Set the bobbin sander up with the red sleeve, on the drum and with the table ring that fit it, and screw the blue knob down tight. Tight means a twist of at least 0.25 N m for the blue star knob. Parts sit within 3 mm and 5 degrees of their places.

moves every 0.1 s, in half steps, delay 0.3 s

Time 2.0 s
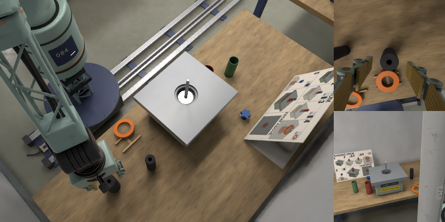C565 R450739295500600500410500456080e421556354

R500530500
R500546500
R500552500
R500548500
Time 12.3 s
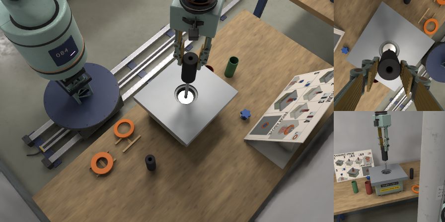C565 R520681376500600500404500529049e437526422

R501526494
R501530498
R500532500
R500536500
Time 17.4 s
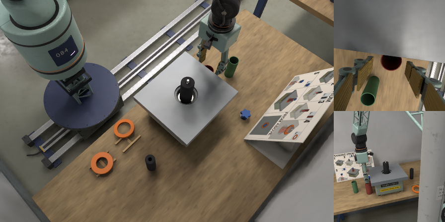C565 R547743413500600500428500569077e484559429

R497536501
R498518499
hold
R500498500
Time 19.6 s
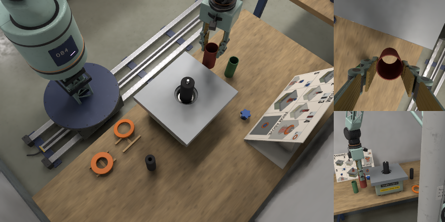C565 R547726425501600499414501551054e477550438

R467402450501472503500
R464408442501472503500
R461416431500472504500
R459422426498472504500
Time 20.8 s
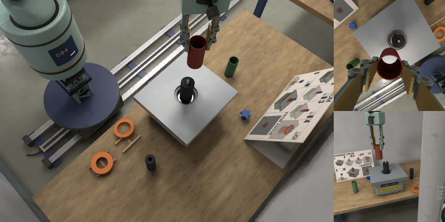C565 R524676387501600501400501491054e436524428

R496528491
R499512497497498501500
hold
hold
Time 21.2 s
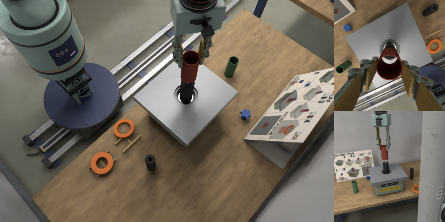C565 R520681377500600501402500481054e436526422

R498512499
R499522497
R501532498
R500532500
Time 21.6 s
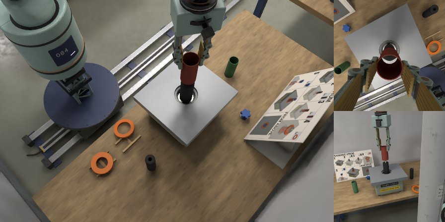C565 R520682377500600500402500481054e437526422

R500534500
R500536500
R500550500
R500566500
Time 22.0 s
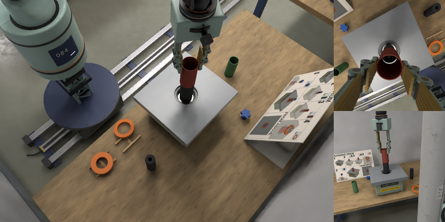C565 R520688377500600500402500481054e440528420

R500578500
R498580499
R498572499
R500562500
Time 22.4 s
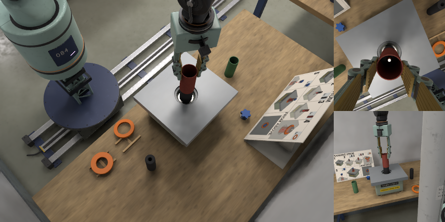C565 R520700377500600500402500481054e445532417

R499542502
R500524500
R498510499
R500504500
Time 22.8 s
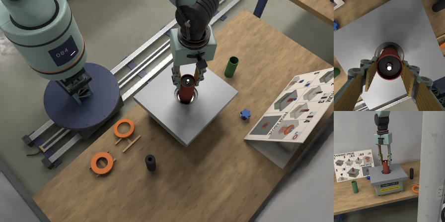C565 R520715377500600500402500481054e454538412

hold
hold
R500500500500500500525
hold
hold
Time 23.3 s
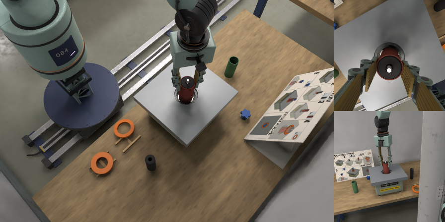C565 R520717377500600500402500481054e455540412

hold
hold
hold
hold
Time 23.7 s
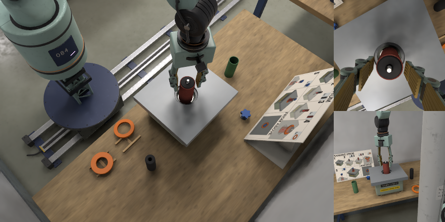C565 R520717377500600500402500481079e455540412

hold
R500478500500500500531
R498456499
R490438497
R479438492500498500500
R448448483498490499500
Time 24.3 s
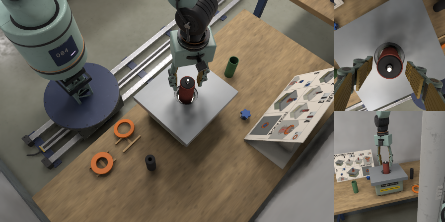C565 R520714377500600500402500481079e454539412

R419462475496480498500
R399480469496468498500
R393494468495460497500
R391506467492458498500
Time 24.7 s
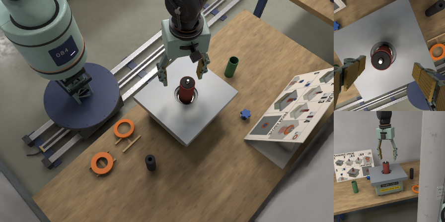C565 R510702374502600498404501474110e440529416

R394514467491458500500
R397526468490458502500
R399536469490458502500
R403548471487460503500
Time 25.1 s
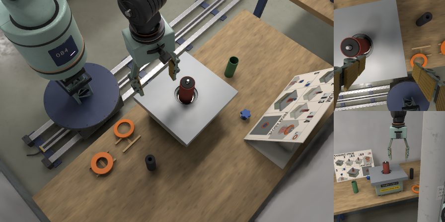C565 R490701368506600495414503449110e428524415

R407558471487460503500
R419570475487458503500
R429582477488460505500
R447592485491468504500
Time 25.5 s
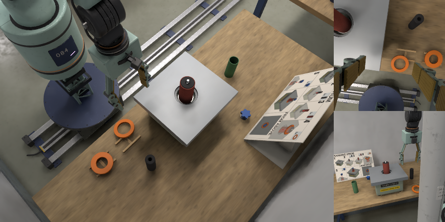C565 R467711360511599490437499423110e419523407

R464598491494478504500
R479600492497486501500
R488602489
R494608495
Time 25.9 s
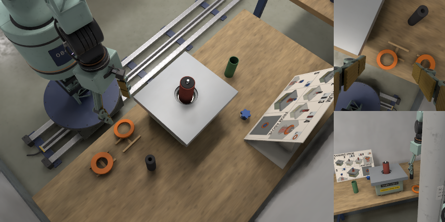C565 R456728358512598486455493411110e423529396

R498606499
R500586500498500499500
R499560502
R499530502
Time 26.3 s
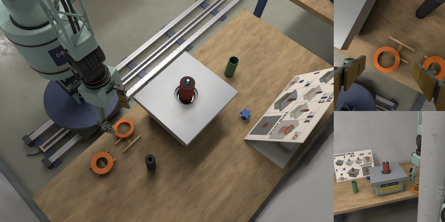C565 R454750356512598487459493409110e436546376

R499510502
hold
hold
R503512499
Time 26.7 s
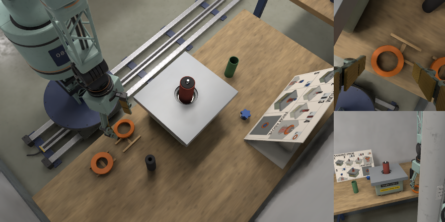C565 R454761356513598487459493409110e444560366

R504524500
R507538499502500501500
R507540499
R505536498
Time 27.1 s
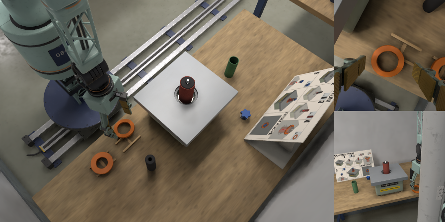C565 R454762356513598486459493409110e445560365

R504524497
R501512498
hold
hold
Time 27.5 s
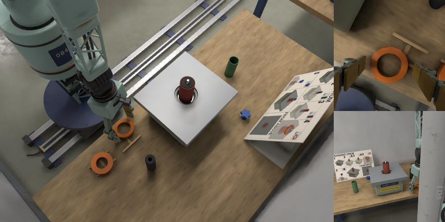C565 R456770356512598487459493409110e450568361

hold
R500500500500500500470
hold
hold
hold
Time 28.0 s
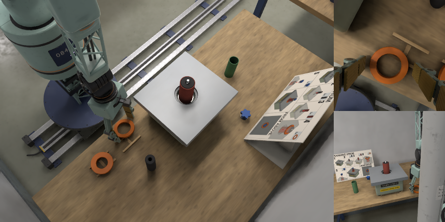C565 R456771356513598487459493409110e451570360

hold
hold
R500500500500500500492
hold
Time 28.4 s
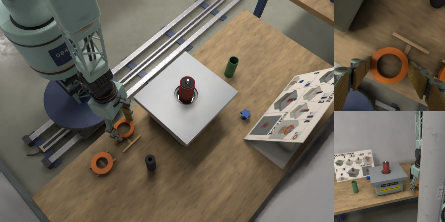C565 R456771356513598487459493409088e451570360

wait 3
R498478499
R496454496
R490426493501502503500
R492410489503502504500
R497396492504500506500
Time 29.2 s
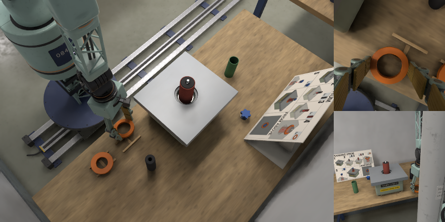C565 R455768356513598487459493409087e450569360

R509392496504500506500
R526396502504500504500
R537400507504500504500
R548404511504500504500
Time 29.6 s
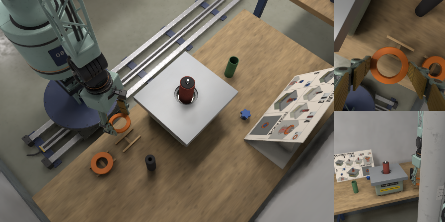C565 R455746354510599488459494409087e435545377

R559410516504500504500
R568416521505500503500
R573422523506500501500
R579426526506500501500
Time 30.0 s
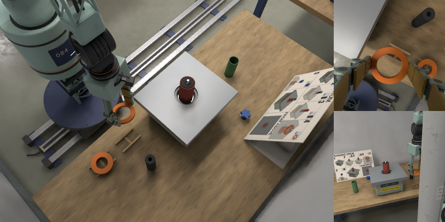C565 R462727356507599491459494409087e429534391

R581430525506500501500
R587436528506500501500
R590442530506500501500
R594450532506500501500
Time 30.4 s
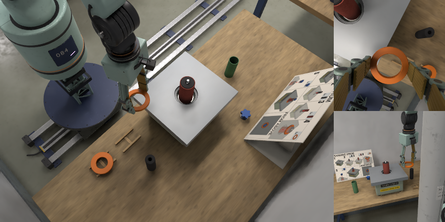C565 R477711360504600493458496409087e427527406

R596456532
R599468534504500500500
R599480534506500501500
R592504531
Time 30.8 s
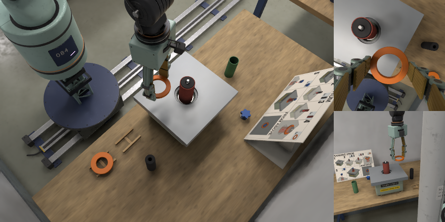C565 R496698367502600496458497409087e430525414

R578524528504498500500
R549538518
R525540508502500496500
R507524504
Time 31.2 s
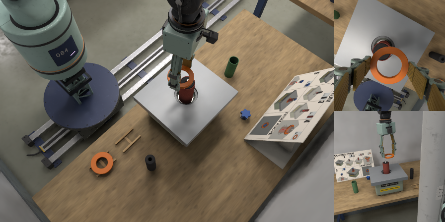C565 R515695373499600498458498409087e440529417

R502510501
hold
hold
hold
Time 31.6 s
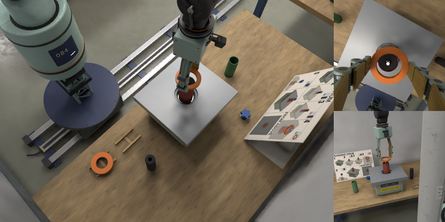C565 R520702375500600500458500409087e447534416

hold
R497512501
R496524503
R497534501
R500536500
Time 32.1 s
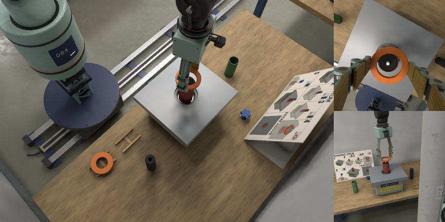C565 R520702375500600500458500409087e447534415

R500542500
R500550500
R498564499
R500574500
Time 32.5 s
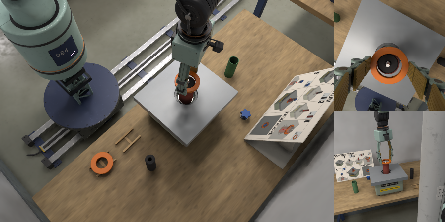C565 R520708375500600500458500409087e450536414

R500570500
R500554500
R500532500
R500522500
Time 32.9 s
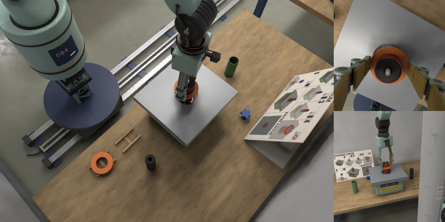C565 R520721375500600500458500409087e458542409

R497514501500500500500
R500512500
R500508500
hold
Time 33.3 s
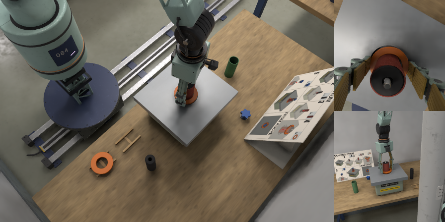C565 R520730375500600500458500409087e463547407

hold
R500502500
R502500501
R502498501
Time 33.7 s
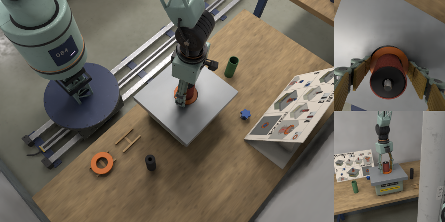C565 R520731375500600499458499409087e463548407

R504498502
R502500501
R502504501
R500506500
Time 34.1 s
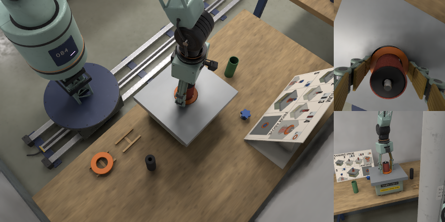C565 R520731375500600500458500409087e463547407

hold
R500504500
hold
hold
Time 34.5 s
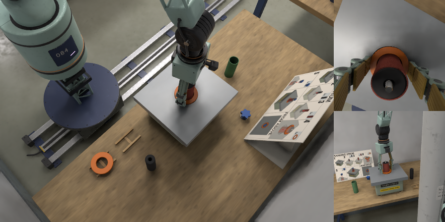C565 R520731376500600500458500409087e463548407

R499502497500500500519
hold
hold
R500500500
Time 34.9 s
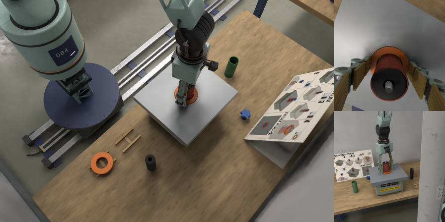C565 R520732376500600500458500409087e464548407

hold
hold
hold
hold
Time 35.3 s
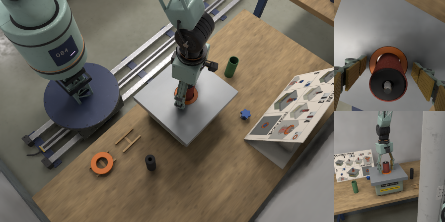C565 R520732375500600500458500409107e464548406

R500478500
R500452500
R502422501
R506406501
R518396500
R532398498
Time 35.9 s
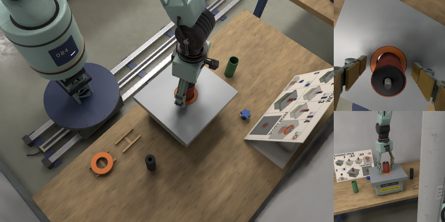C565 R520727375500600500458500409107e461545408

R556418495
R580442493501500503460
R598478491501500503460
R606510490502500501460
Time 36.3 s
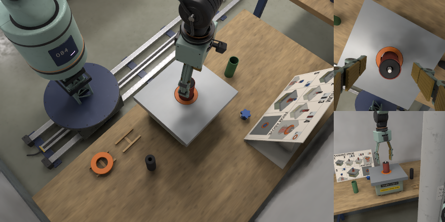C565 R524706375501600499458500409107e451536414

R606538490501500498461
R601554490
R594568491
R587576492
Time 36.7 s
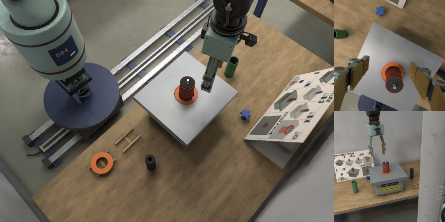C565 R543699373499600500458500409088e460542414

R581582494
R577586494
R570592495
R564596494
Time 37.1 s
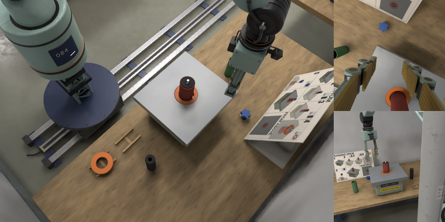C565 R562712371498600501458500409063e477558410

R555600494498502495500
R547604495
R539606497
R530600499
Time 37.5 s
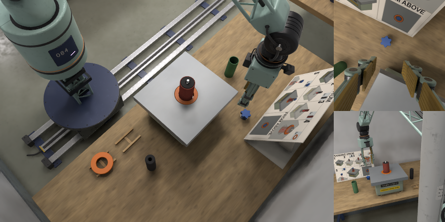C565 R577730370498600501458500409063e491576407

R515580501
R506556501
R502528501
hold
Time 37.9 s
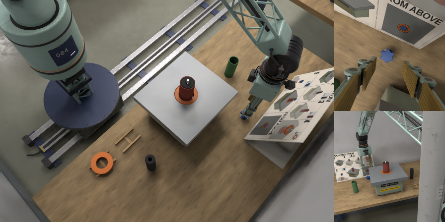C565 R585751369498600501457500410063e501593404

R500502500
hold
hold
hold
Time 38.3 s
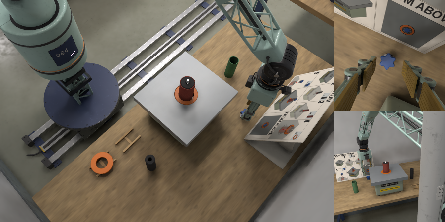C565 R586758369500600500457500410063e503597403

R501514503
R500528504
R502542505
R500544504
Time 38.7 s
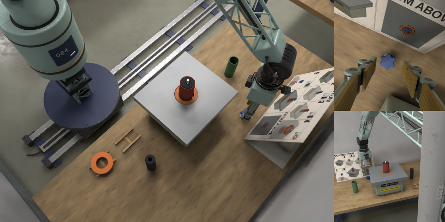C565 R586759369500600500457500410063e503597403

R501536503
R500522500
R500510500
hold
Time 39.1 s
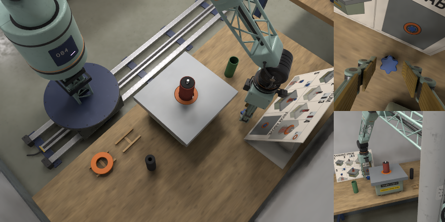C565 R586767370500600500457500410063e505602403

hold
R500498500500502500468
hold
hold
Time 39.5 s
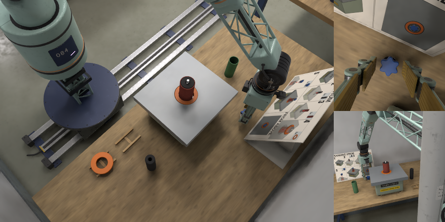C565 R586769370500600500457500410063e506604403

hold
hold
hold
hold
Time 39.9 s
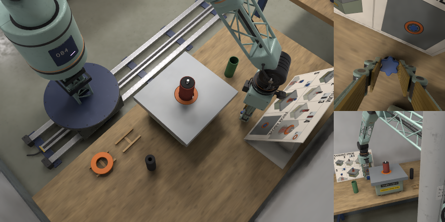C565 R586769370500600500456500410040e506604403

hold
R503478499500494500500
R507454499500484500500
R506428501500464500500
R504420502499446502500
R497410501499436502500
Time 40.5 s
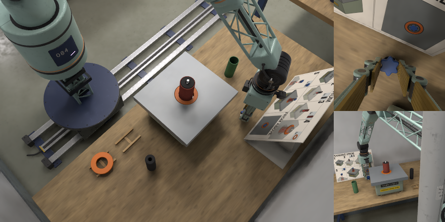C565 R587768370500600500458500409039e506603403

R491410500499434502500
R481412502501434503500
R476412504501434503500
R467416503501434503500
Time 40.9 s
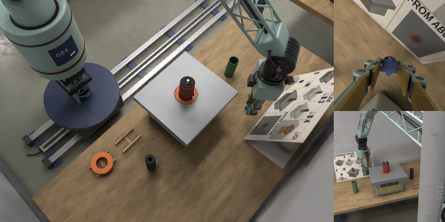C565 R587749371501600499498499400039e500589406

R458420503501434503500
R452424503501434503500
R446426504501434503500
R442432504500434504500
